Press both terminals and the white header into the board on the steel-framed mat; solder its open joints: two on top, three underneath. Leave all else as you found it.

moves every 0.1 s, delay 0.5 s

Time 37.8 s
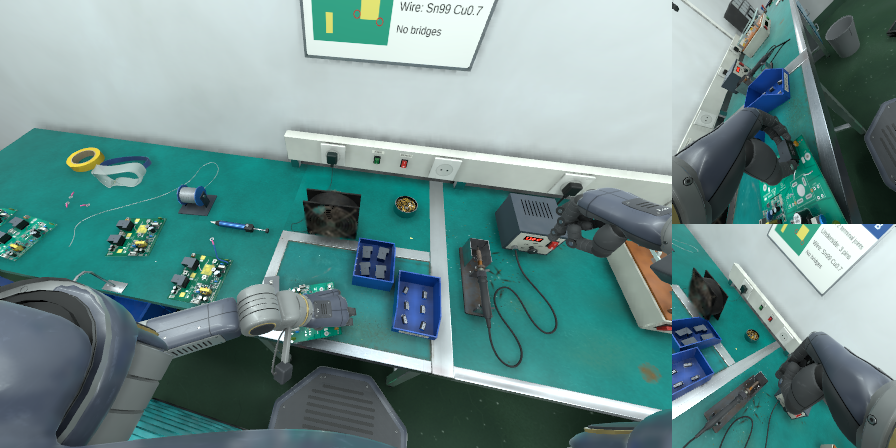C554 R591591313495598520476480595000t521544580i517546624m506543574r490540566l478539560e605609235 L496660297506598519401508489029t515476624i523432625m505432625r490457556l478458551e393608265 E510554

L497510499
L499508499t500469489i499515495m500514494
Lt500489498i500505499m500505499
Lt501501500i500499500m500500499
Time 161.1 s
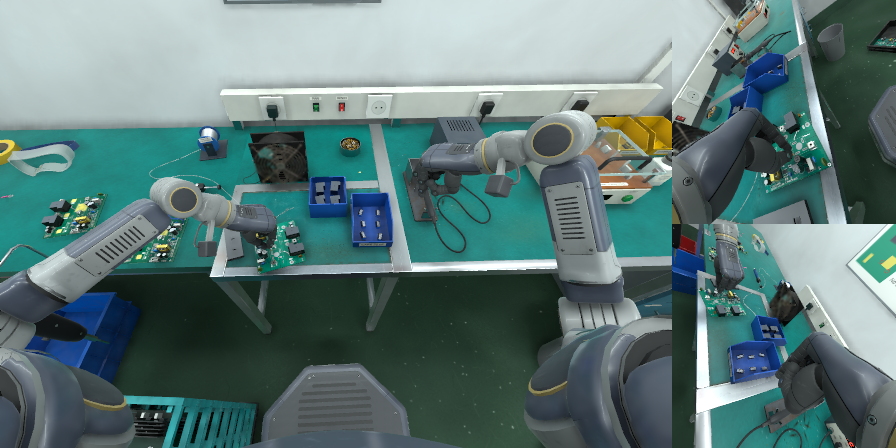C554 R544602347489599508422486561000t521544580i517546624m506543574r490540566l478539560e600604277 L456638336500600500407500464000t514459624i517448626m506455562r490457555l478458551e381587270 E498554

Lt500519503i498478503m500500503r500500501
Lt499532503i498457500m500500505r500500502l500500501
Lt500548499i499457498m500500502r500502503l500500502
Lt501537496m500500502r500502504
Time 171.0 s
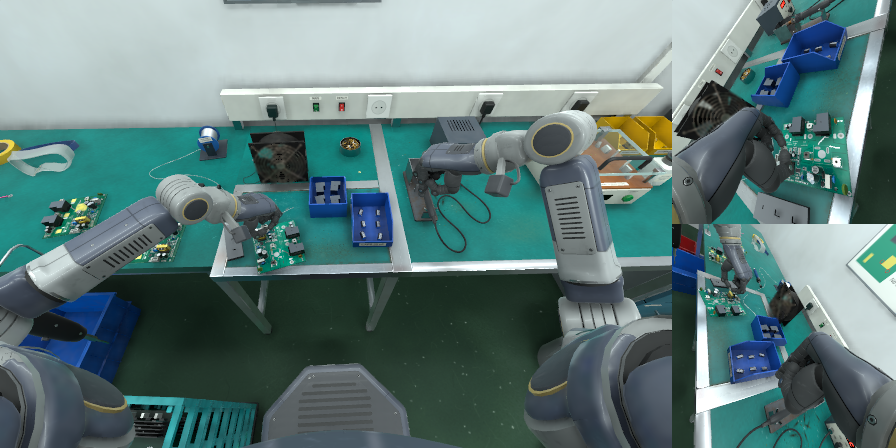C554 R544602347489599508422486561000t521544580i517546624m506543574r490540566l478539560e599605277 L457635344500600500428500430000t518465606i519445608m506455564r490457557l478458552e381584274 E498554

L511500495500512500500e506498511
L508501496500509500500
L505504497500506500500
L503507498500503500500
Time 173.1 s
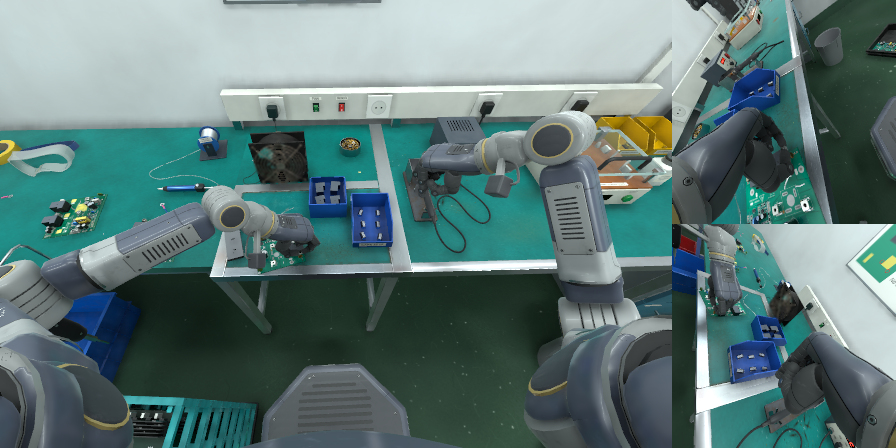C554 R544602347489599508422486561000t521544580i517546624m506543574r490540566l478539560e599605277 L477644332500600500406500466000t518465606i519445608m506455564r490457557l478458552e387588282 E498554

Lt500499500i500501499
Lt500501500i500499500
Lt500502500i500498500
L500500499t500504501i499497500
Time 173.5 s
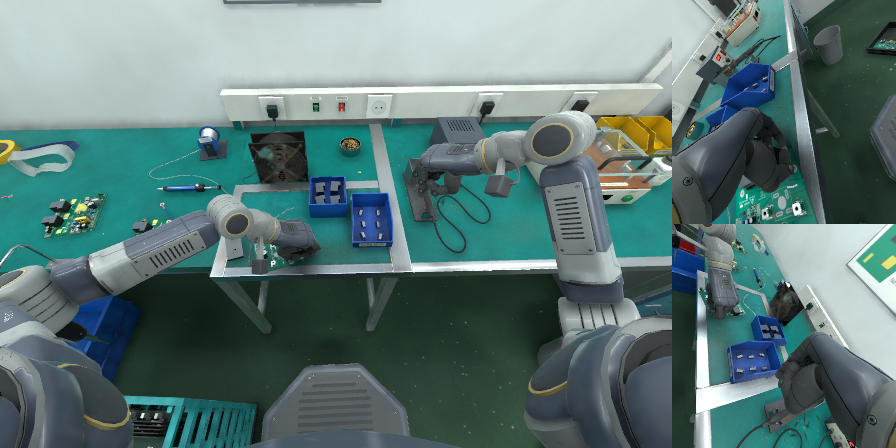C554 R544602347489599508422486561000t521544580i517546624m506543574r490540566l478539560e599605277 L477648332500600500406500466000t518465606i519445608m506455564r490457557l478458552e388590281 E498554

Lt500504500i499496500
Lt500501500i499495500m500500502r500500502l500501501
Lm500501505r500500504l500500503
Li500498500m500500506l501502505
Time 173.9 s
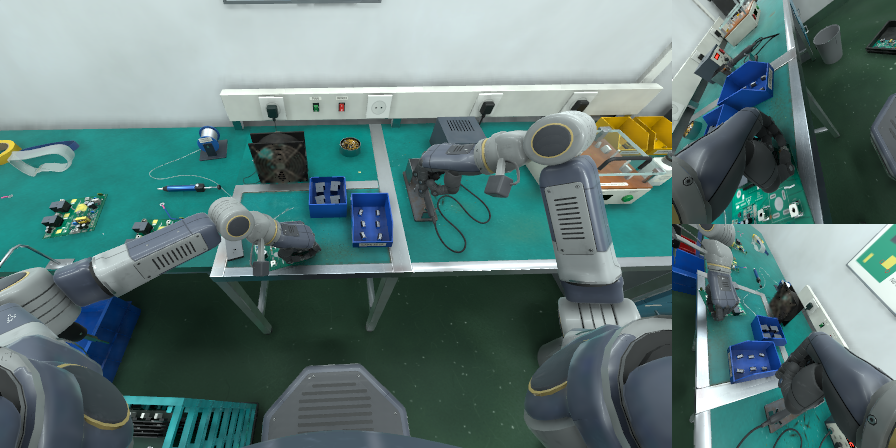C554 R544602347489599508422486561000t521544580i517546624m506543574r490540566l478539560e599605277 L477649332500600500406500466001t517466606i519444608m506455565r490457557l478458552e388591281 E498554

Lm500500506r500502506l500501503
Lm500501504
Lm500501503l500500502
L500498499r500500502
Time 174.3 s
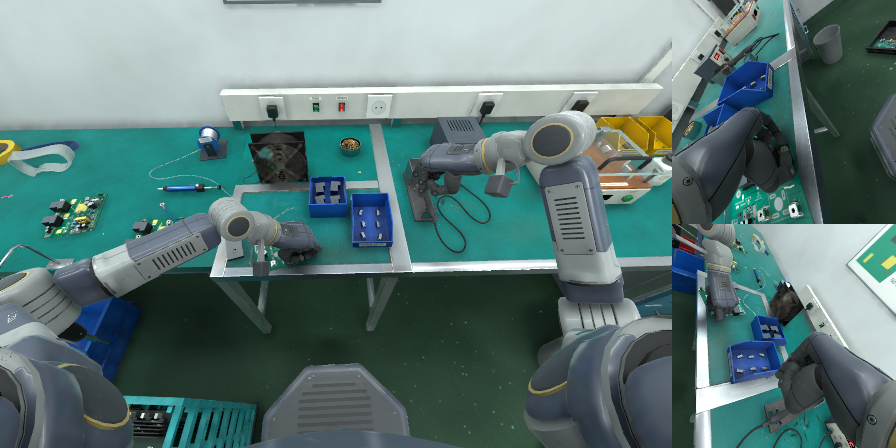C554 R544602347489599508422486561000t521544580i517546624m506543574r490540566l478539560e599605277 L477649332500600500406500466006t517469606i518439608m506455566r490458558l478459552e388591281 E498554

L500494499
L499490500r500500501l501500501
L499486500l501500501
L499483499t500496500i500505500l501501501
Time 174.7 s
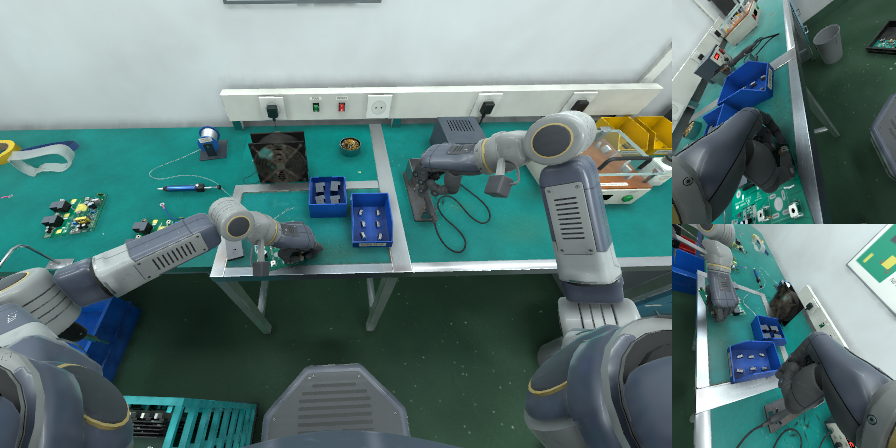C554 R544602347489599508422486561000t521544580i517546624m506543574r490540566l478539560e599605277 L477649332500600500406500466006t517468606i518438608m506456573r490460564l478460556e388591281 E498554

L498482501t500495500
L494483505i501505500e496490503
L490488509i501506500e496492501
L487493511e497495499
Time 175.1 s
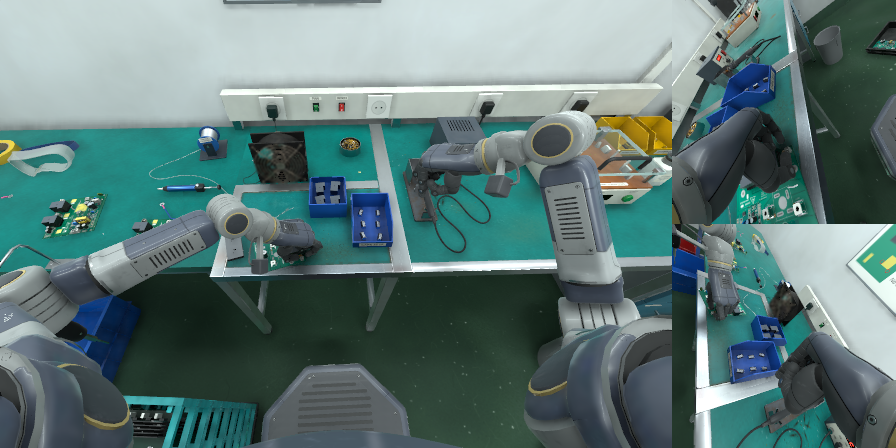C554 R544602347489599508422486561000t521544580i517546624m506543574r490540566l478539560e599605277 L476646333500600500406500466006t517468606i518438608m506457574r490460566l479460558e388589282 E498554

L488497510t500499500i500505499e498497499
L490497509t500498500
L494498505t500498500
Lt500496500
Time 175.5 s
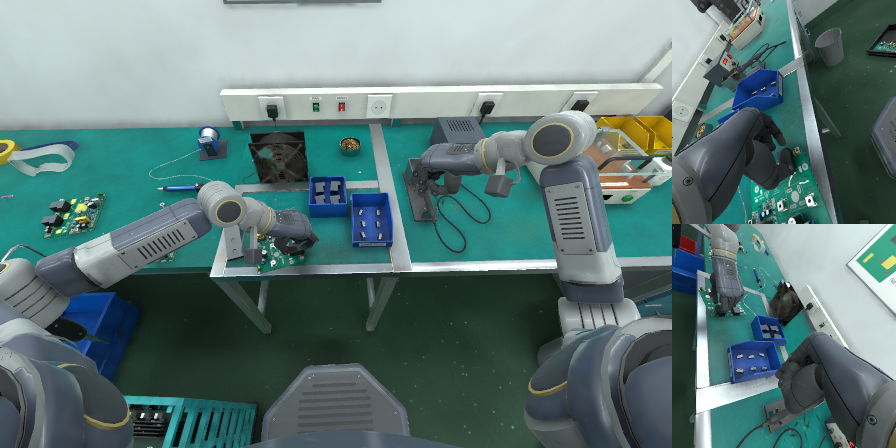C554 R544602347489599508422486561000t521544580i517546624m506543574r490540566l478539560e599605277 L474639335500600500406500466000t518463607i519444608m506457574r490460566l479461559e386585282 E498554

Lt500495500i500501500
Lt500499499i500502499
Lt501498498i501504498m500500498r500500498l500499499
Lm500500497r500500497l500500498
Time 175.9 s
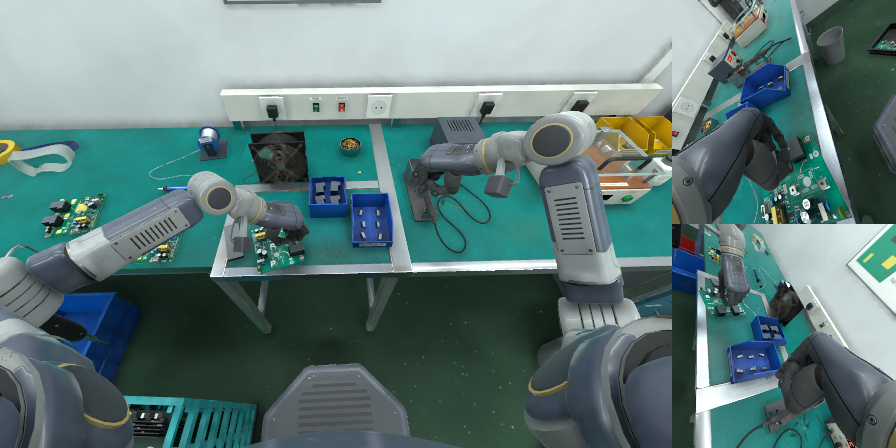C554 R544602346489599508422486561000t521544580i517546624m506543574r490540566l478539560e599605277 L470638339500600500406500466000t517462607i519448608m506457574r490460566l479461559e386585282 E498554

Lm500500497r500500497l500500498
Lt500498499m500500497r500500497l500500498
L501500498l500499498
L506501493r500499498
L513503487
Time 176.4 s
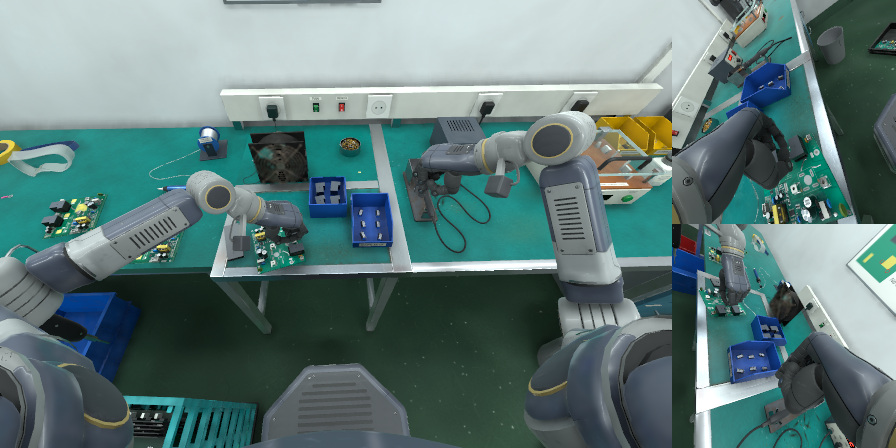C554 R544602346489599508422486561000t521544580i517546624m506543574r490540566l478539560e599605277 L470638339500600500406500466000t518460606i519449608m507457572r490460565l479461558e386585282 E498554

L516506485500501499500i500502499m500499499
L515508486
L509512490500501500500
L503515496
L500516499e502505499
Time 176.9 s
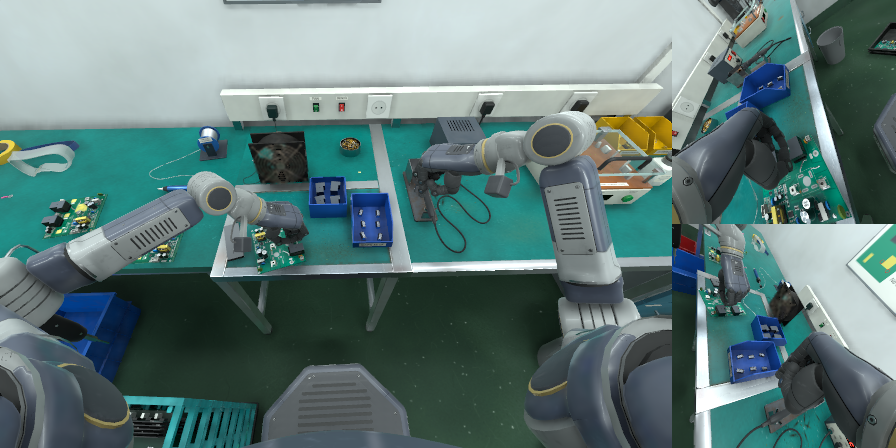C554 R544602346489599508422486561000t521544580i517546624m506543574r490540566l478539560e599605277 L472638337500600500406500466000t518460606i520449608m507457569r490459561l479460555e386585282 E498554

L499514499t500498499
L500511499i500501499
L500510499t500499499
L500510499
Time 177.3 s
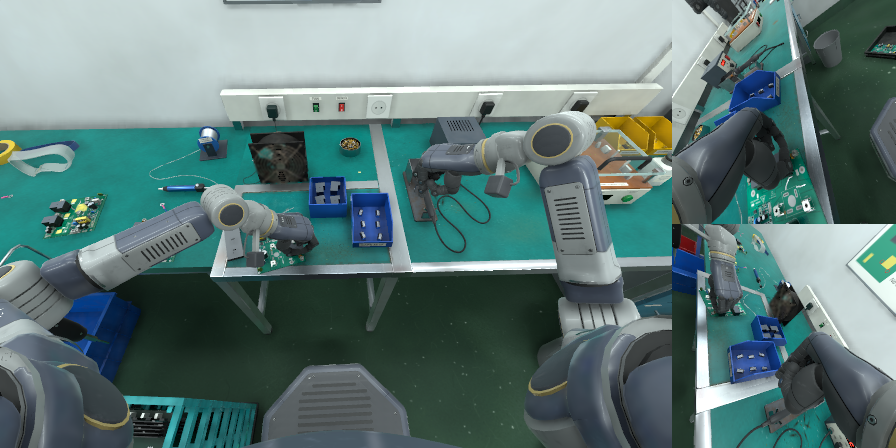C554 R544602347489599508422486561000t521544580i517546624m506543574r490540566l478539560e599605277 L477642332500600500406500467000t518460606i519449608m507456568r490459561l479460555e387588282 E498554

L499513499t501496498i501504498
L499516499t501492497i501506497m500500498r500499498l500499498
L499519499m500500497r500500497
Lt501492499i501506499r500500497l500499498
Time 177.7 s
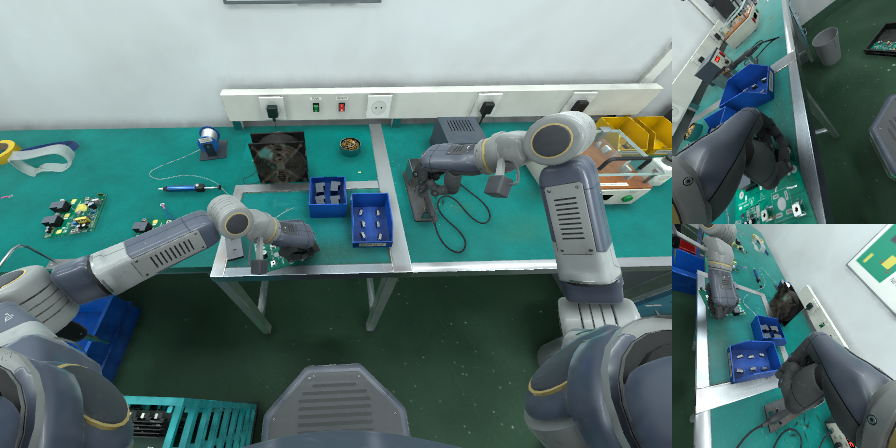C554 R544602347489599508422486561000t521544580i517546624m506543574r490540566l478539560e599605277 L477649332500600500406500467000t517460606i519449607m507456568r490459561l479460555e388591281 E498554

L498517498m500500497r500499497l500499498
L498510498l500499498
L498501498m500499498
L499492498i500507500r499499499e497493503
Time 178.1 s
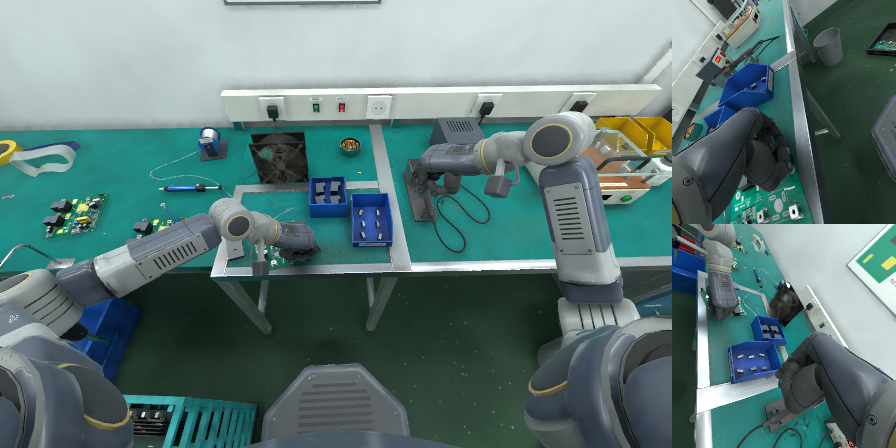C554 R544602347489599508422486561000t521544580i517546624m506543574r490540566l478539560e599605278 L477650334501600501406502467000t517461603i520450604m507456567r490458560l478459554e389592282 E498554

L499483499i500507498
L498476500t501492497
L496476502t501492496
L491483507
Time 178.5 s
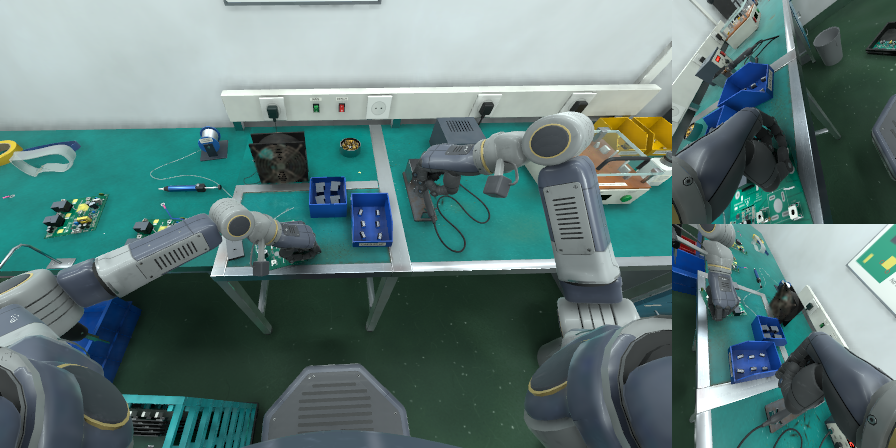C554 R544602347489599508422486561000t521544580i517546624m506543574r490540566l478539560e599605278 L477650333501600501406501467000t518460603i521450604m507456564r490458557l478458552e389592282 E498554

L486491512
L486495512
L489496510
L494498505t501496499i499502499m500499498r500499498l500500498
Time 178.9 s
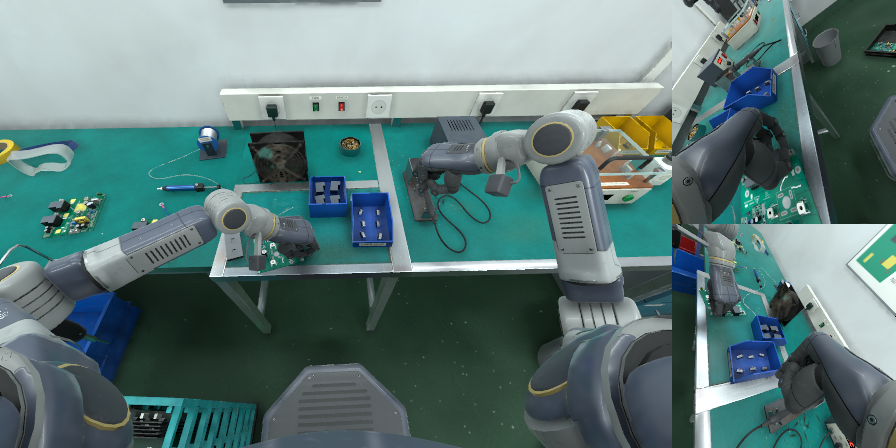C554 R544602347489599508422486561000t521544580i517546624m506543574r490540566l478539560e600604277 L476642333500600500406500467000t517460606i521450607m507455563r490457556l478458551e387586282 E498554

Lt501498499i499500499m500500501r501500500l501501500
Lm500501503r500501502l501501502
Lt500499499i500501499m500502504r500502504l501501503
Lt500499499m500501503l501501503
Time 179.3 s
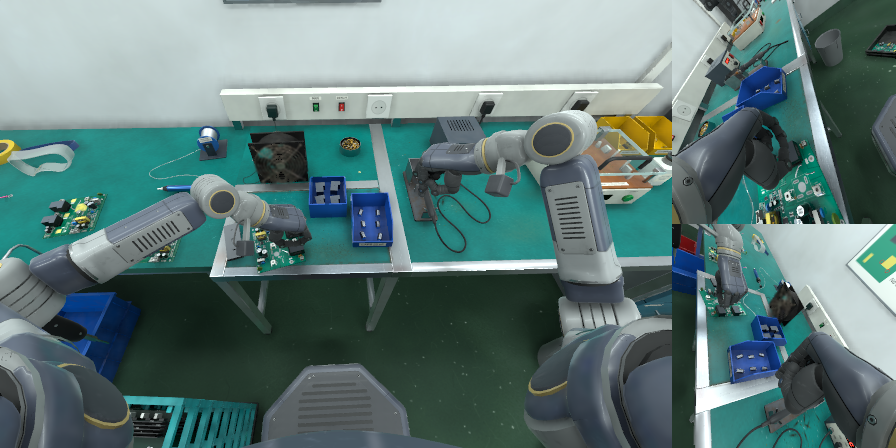C554 R544602347489599508422486561000t521544580i517546624m506543574r490540566l478539560e600604277 L471638338500600500406500467000t517460606i521450607m507455563r490457556l478458551e386585282 E498554

Lm500500502r500501502
Lm500500502
Lr500500501l500500501
hold
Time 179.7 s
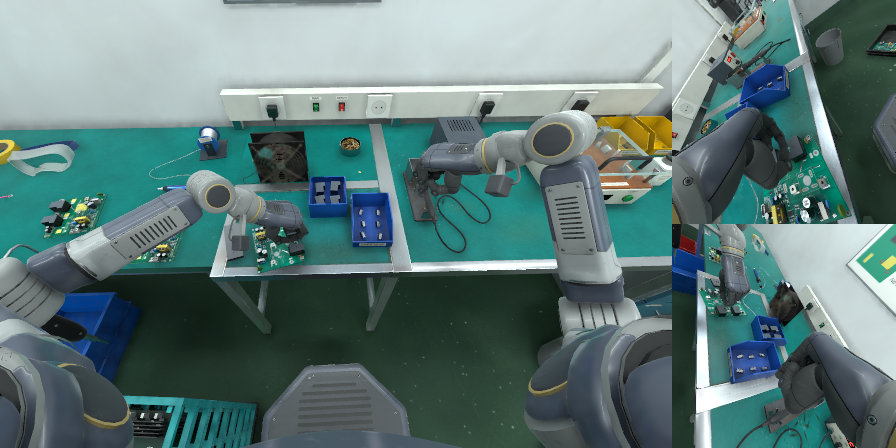C554 R544602346489599508422486561000t521544580i517546624m506543574r490540566l478539560e599604277 L470638339500600500406500467000t517460606i520449607m507455564r490458557l478459552e386585282 E498554

Rt500500507i499510503
Rt498493528i497529505
Rt495469542i496547502
Rt495451534i499547497l501500500
Rt496453515i501532495
hold
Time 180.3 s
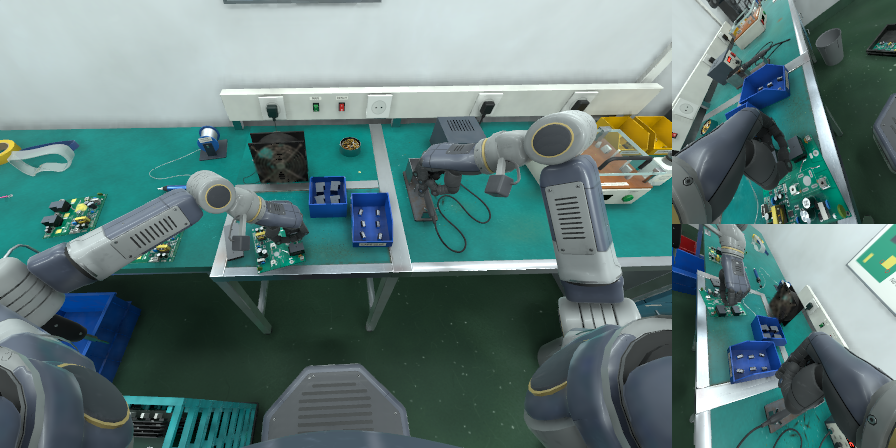C554 R544602346489599508422486561000t521544580i517546624m506543574r490540566l478539560e599604277 L470638339500600500406500467000t517460606i520449607m507456568r490459560l479460555e386585282 E498554

Rt499488498
hold
R499500500t500507501i500496501 L500498499
R491502503500502500500t500512501i500488502 L499490499
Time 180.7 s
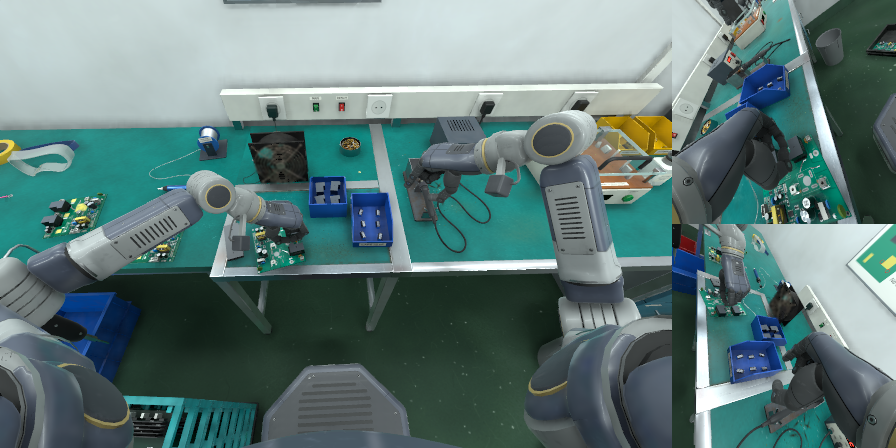C554 R544602346489599508422486561048t516507625i514597626m506543574r490540566l478539560e599604277 L470638339500600500406500467000t517460606i520449607m507456568r490459560l478460555e386585282 E498554

R481504507500505500500t500513500i500485500 L499481499500499500500e497488503
R469506513500509500500t500510496i500487495 L495476499500496499500t501501500i500498500m500500502r500500501l501501501e494485500
R460509518501511500500t500510490i500488487 L491476499499492498500t500506500i499492500m500500505r500500502l500500502
R455511520501513500500t501512484i501488484 L486483499499487498500t500509501i498489500m500500506l500500503
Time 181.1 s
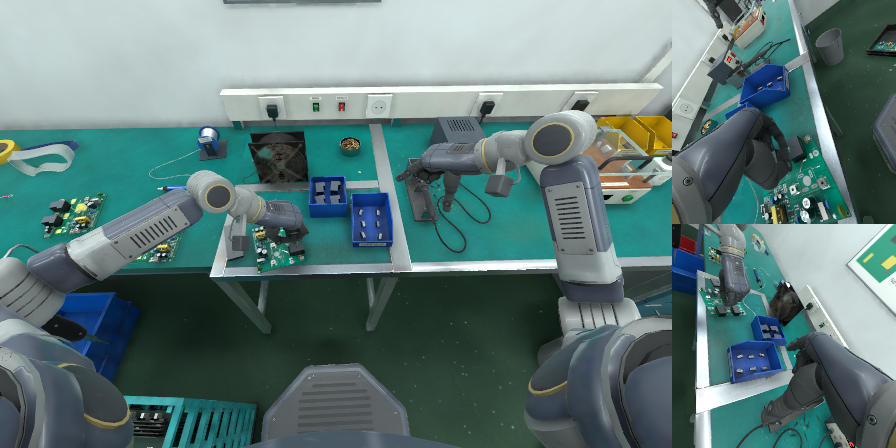C554 R544602347489599508422486561071t515489623i515606624m506543574r490540566l479539560e599604277 L470638339500600500406500467000t517460606i520449607m507456568r490459560l478460555e386585282 E498554

R454511520500513500500t501510486i501490488 L482490499498484497500t500507500r500500502l500500503
R453511520500512500500t501512492i501490495 L480493499498483497500r500500502
R453512520501512500500t501510497i501491499 L481494499498482497500r500500502
R453513519500510499500t501511499i501488500e471492528 L481494498499482497500r500500502
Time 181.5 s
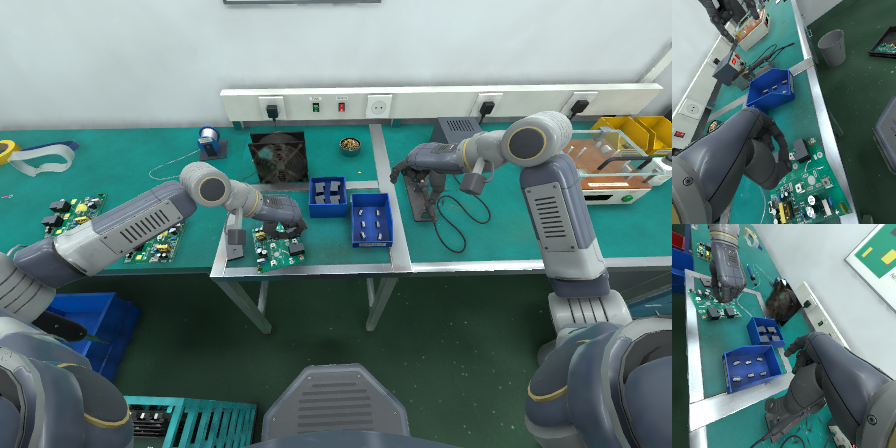C554 R534604351490599509428487568045t515505622i516587622m506543574r490540566l479539560e595605283 L469630338501600500407501463000t517461606i520447607m507456569r490459561l479460555e383580281 E498554

R453514518499507499500t501508499i501492500e469489528 L481494498499482497500l500501501
R453516517498505498500e466489525 L481494499498482497500r500501501
R453518515497503498500t500504500i500497500e463489523 L481494499498482497500r500501501
R453519514496501498500t499496500i500497499e461488521 L481493499498482497500e494497482
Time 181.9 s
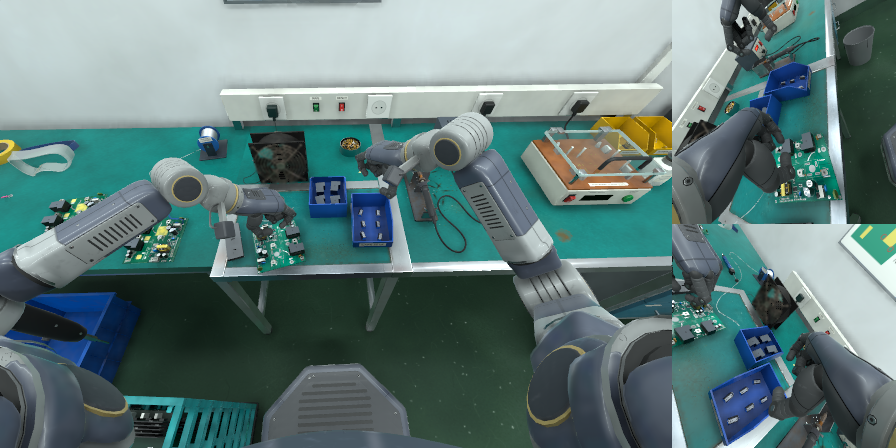C554 R517609360492599510440487579026t517518607i517574608m506543574r490540566l479539560e587604292 L462625338505600498417503445006t517469606i518438608m507456574r490459563l478460558e380580275 E498554

R454519514496500498500t500498499i501494498m500500497r500500497l501501498e459487518 L481493499498482497500l501500500e495497483
R458518513497500498500t500502500i500499500m500500501r499500500l500501500e460487514 L481494498499483497500e496499484
R463520511497500498500t500504500m500500501r500500501e463489510 L481494498499482497500
R474524506t500504501r500500501l500500501 L481493498498482497500t500499500
